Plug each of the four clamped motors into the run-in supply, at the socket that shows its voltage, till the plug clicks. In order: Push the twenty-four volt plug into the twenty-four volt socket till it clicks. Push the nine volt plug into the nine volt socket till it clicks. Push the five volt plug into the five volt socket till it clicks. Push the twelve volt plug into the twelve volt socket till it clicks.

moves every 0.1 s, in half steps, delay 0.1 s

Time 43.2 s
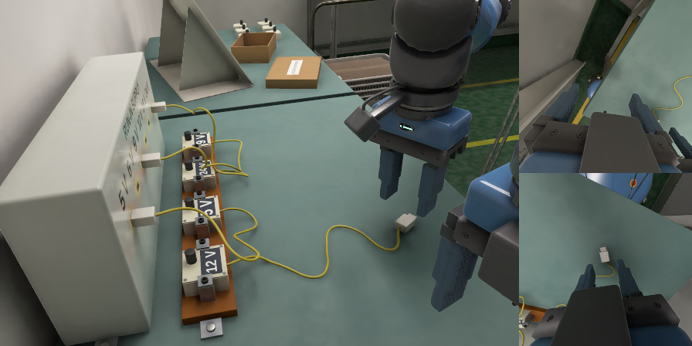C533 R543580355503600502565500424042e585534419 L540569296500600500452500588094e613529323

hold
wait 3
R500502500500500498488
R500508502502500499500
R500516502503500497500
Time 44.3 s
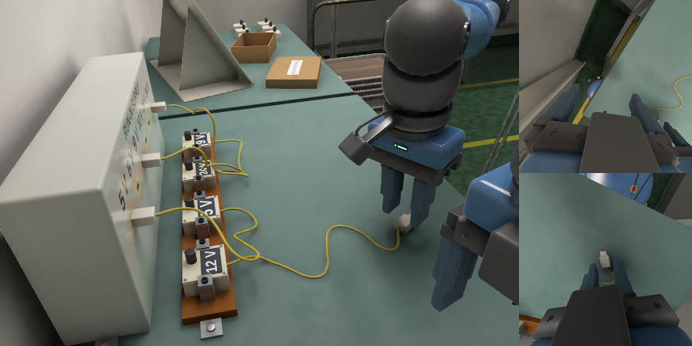C533 R543586355508600506565500424030e584534418 L540569296500600500452500588094e613529323

R502526500
R502518500
R502508500
R500502500
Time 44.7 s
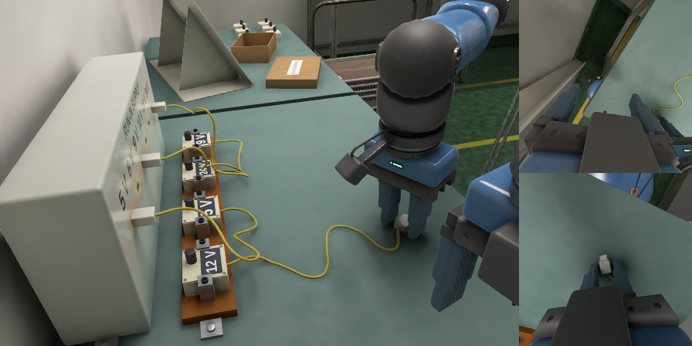C533 R543591356509599508565500424030e583534417 L540569296500600500452500588094e613529323

hold
R500500500500500500470
hold
hold
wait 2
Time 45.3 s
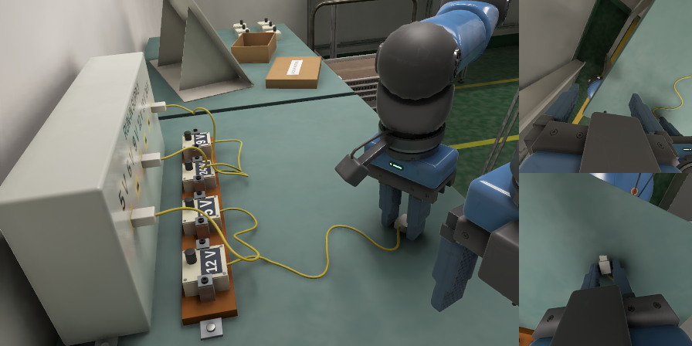C533 R543591356509599508565500424020e583534417 L540569296500600500452500588094e613529323

hold
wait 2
R500496500
R500490500
R500484500497500503500
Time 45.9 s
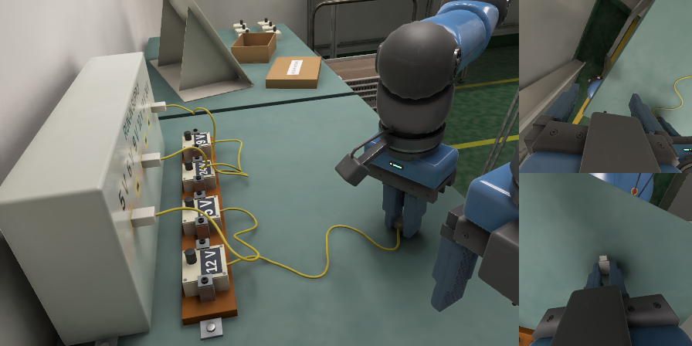C533 R543591356509599508565500424017e583534417 L540569296500600500452500588094e613529323

R498480500494502507500
R494476501494508509500
R487474503494516509500
R475476508494532509500
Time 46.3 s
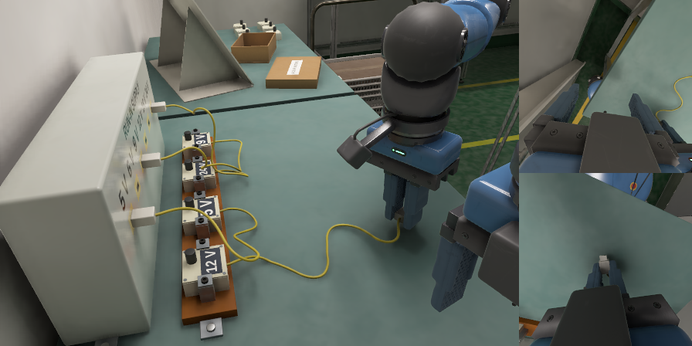C533 R542586355505600504563500422017e584534419 L540569296500600500452500588094e613529323

R465478516496550507500
R452478521499570504500
R440478524500584502500
R434478527500596502500
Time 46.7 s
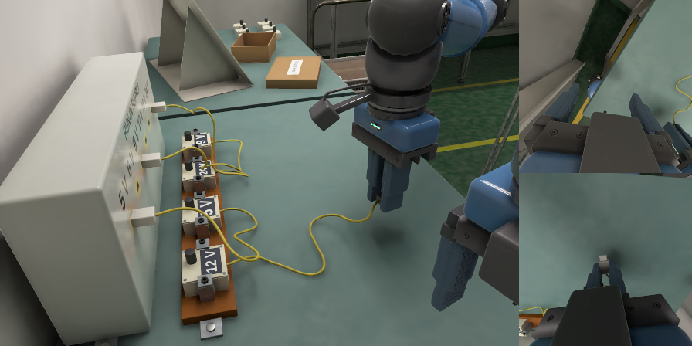C533 R535581358501600500530500405017e584534420 L540569296500600500452500588094e613529323

R429476528502602500500
R427476529502604500500
R427476529500606500500
R427476529500606500500
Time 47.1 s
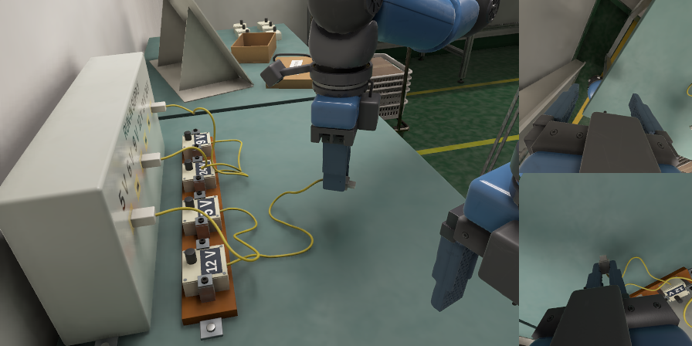C533 R519576365500600500456500410017e578533417 L540569296500600500452500588094e613529323

R427476529502606500500
R427476529502606500500
R427476527500606500500
R427478527498606501500
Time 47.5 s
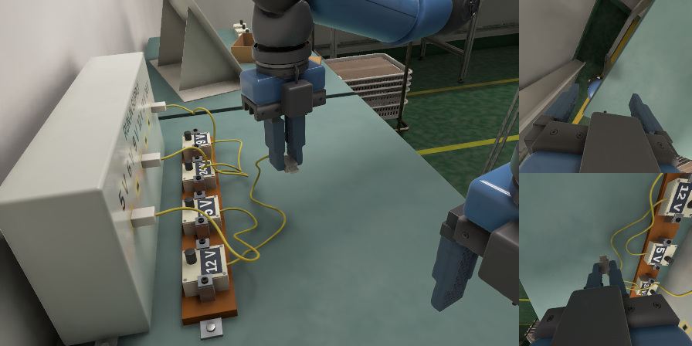C533 R503571371500600500405500470017e568531414 L540569296500600500452500588094e613529323

R425478527495606503500
R425480527493606502500
R425482527493606504500
R428488523495602505500
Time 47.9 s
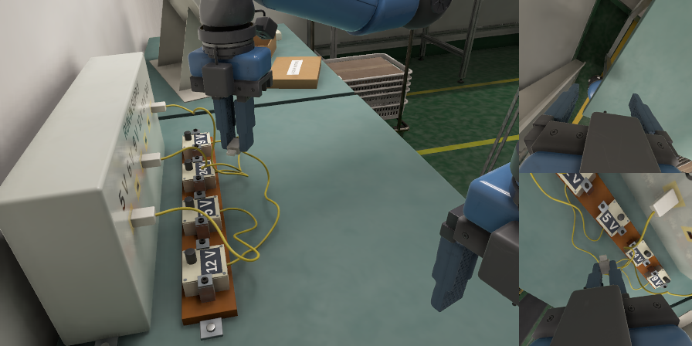C533 R487567377499600497412500548017e557527413 L540569296500600500452500588094e613529323

R430494518496594507500
R437496511496578507500
R449498506496562507500
R463498501498542508500
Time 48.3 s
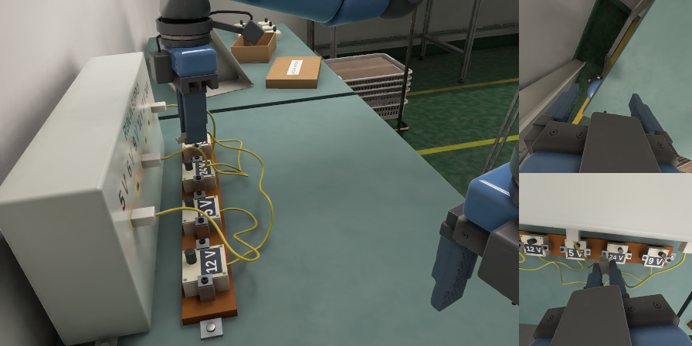C533 R471565381492600497463500593017e549523412 L540569296500600500452500588094e613529323

R473498500499524506500
R484498498499512504500
hold
R500500500
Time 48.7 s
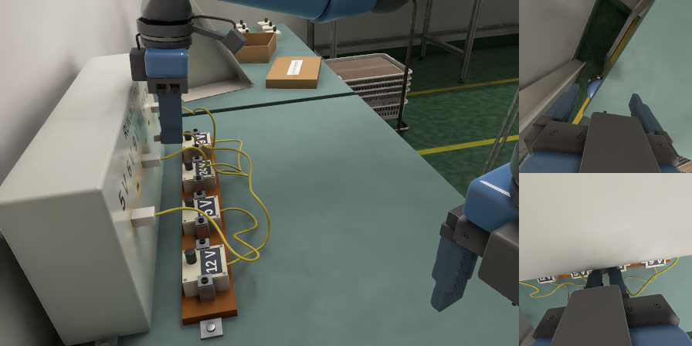C533 R465565381487599498485500599017e545521411 L540569296500600500452500588094e613529323

hold
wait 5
R496498499
R492500498
R488500499
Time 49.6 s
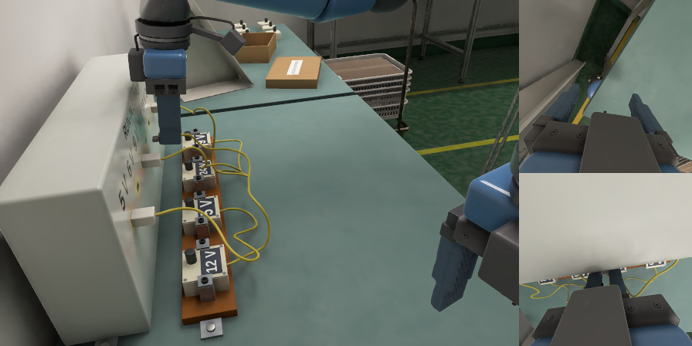C533 R464565381487599498485500599017e545520411 L540569296500600500452500588094e613529323

R482498498
R480498497
R482500498
R484498498
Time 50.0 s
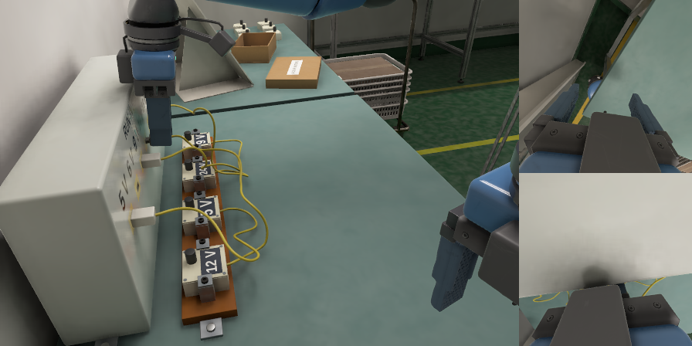C533 R461565381488599498485500599017e542518410 L540569296500600500452500588094e613529323

R482498498
hold
hold
hold
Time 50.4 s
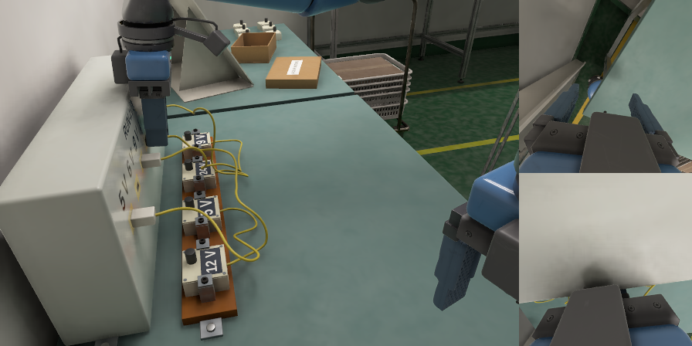C533 R460565380489599498485500599017e540517410 L540569296500600500452500588094e613529323

hold
R486500499
R482500498
hold
hold
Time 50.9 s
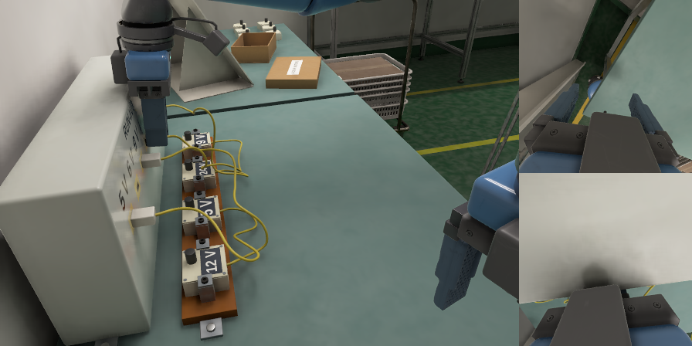C533 R460565380489599498485500599017e540516410 L541569296500600500452500588094e613529323

R482500498
hold
hold
R486500499
R492500500
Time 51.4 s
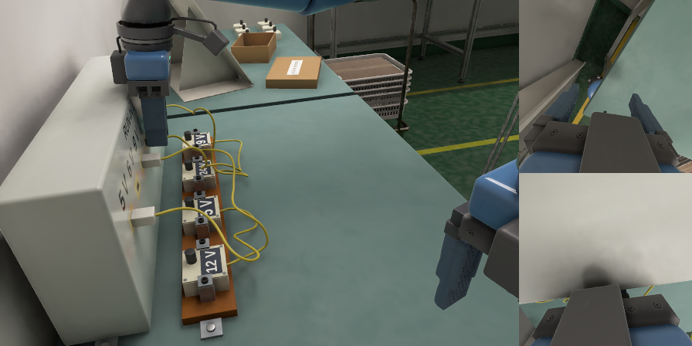C533 R460565380489599498485500599017e539516410 L541569296500600500452500588094e613529323

R496500499
R500500500
hold
R500500500
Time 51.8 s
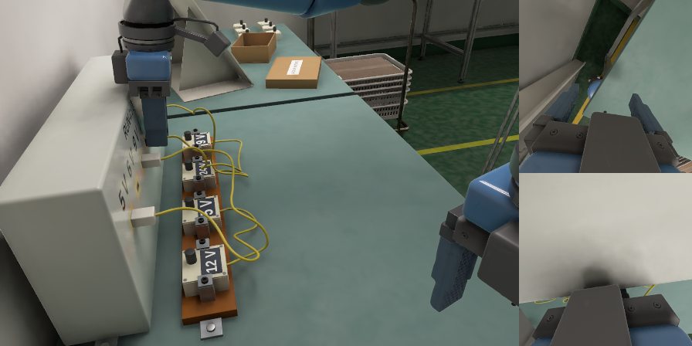C533 R460565380488599498485500599017e541517410 L540569296500600500452500588094e613529323

hold
hold
R500500500500500502514
hold
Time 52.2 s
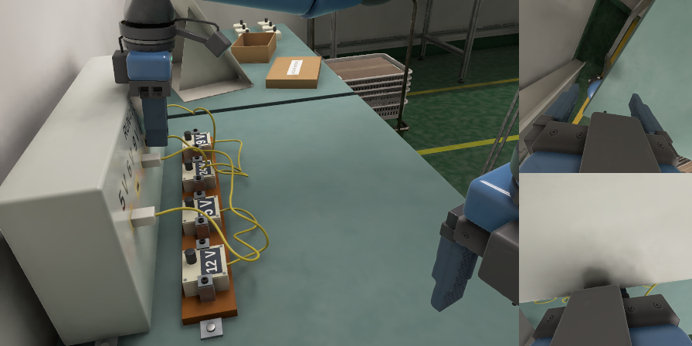C533 R460565380487599498486500599017e541517410 L540569296500600500452500588094e613529323

hold
hold
hold
hold
R508496502
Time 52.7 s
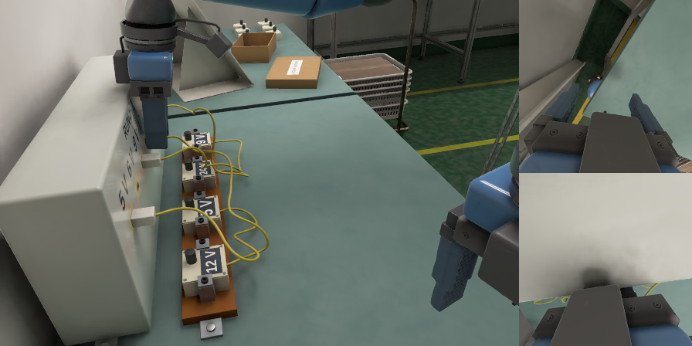C533 R460565380487599498486500599031e542518410 L540569296500600500452500588094e613529323

R520492503
R540486506
R558484508
R567484511
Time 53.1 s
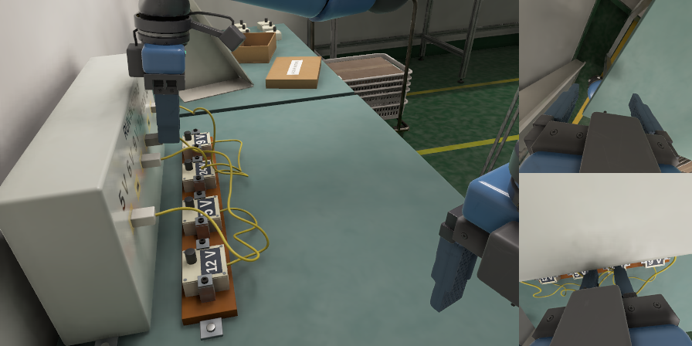C533 R466563381486599498486500599031e545520411 L540569296500600500452500588094e613529323

R569486511
R569490511
R567496511
R560500509
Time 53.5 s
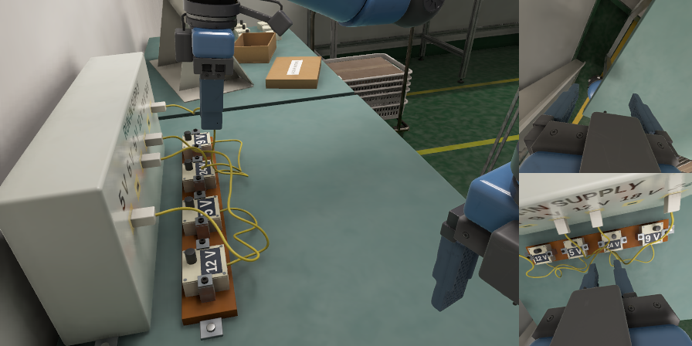C533 R481560384486599498485500599031e557527415 L540569296500600500452500588094e613529323

R548500508
R528500505
hold
hold
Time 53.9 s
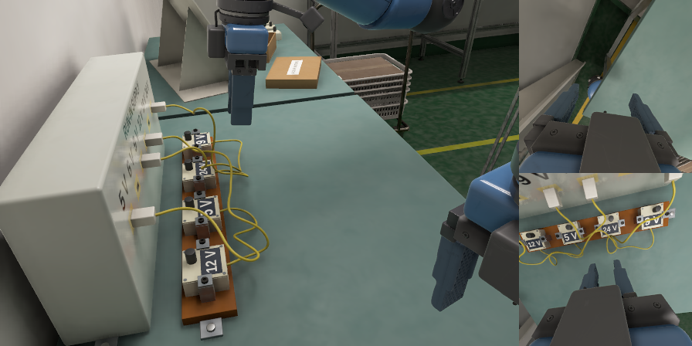C533 R490560385486599498485500599031e565531417 L540569296500600500452500588094e613529323

hold
R500500500
hold
hold
hold
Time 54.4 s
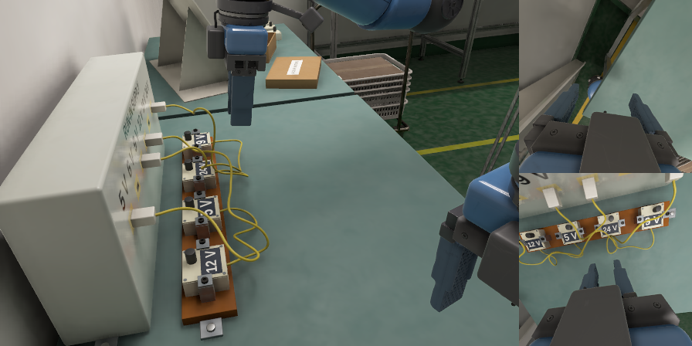C533 R489560385487599498486500599031e565531417 L540569296500600500452500588094e613529323

hold
hold
hold
hold
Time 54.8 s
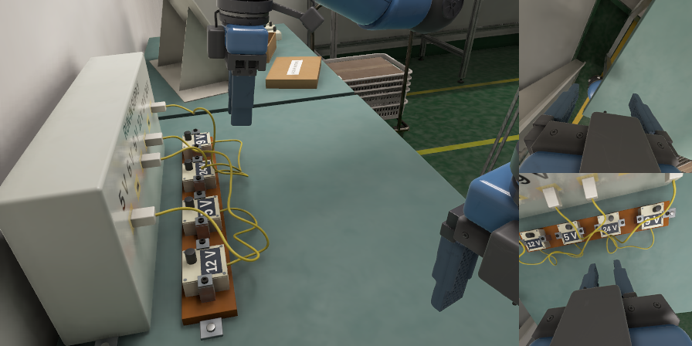C533 R489560385487599498486500599031e565531417 L540569296500600500452500588094e613529323

hold
hold
hold
hold
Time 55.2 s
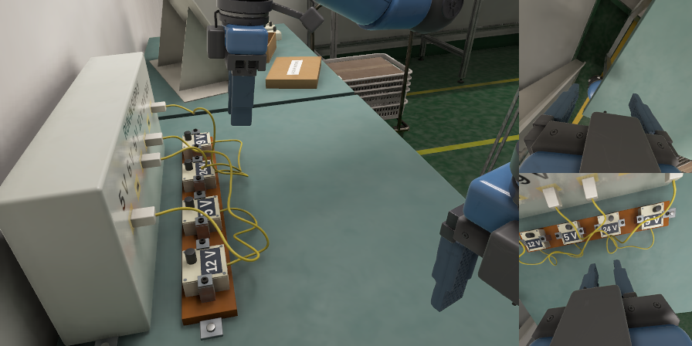C533 R489560385487599498485500599031e565531417 L540569296500600500452500588094e613529323

done
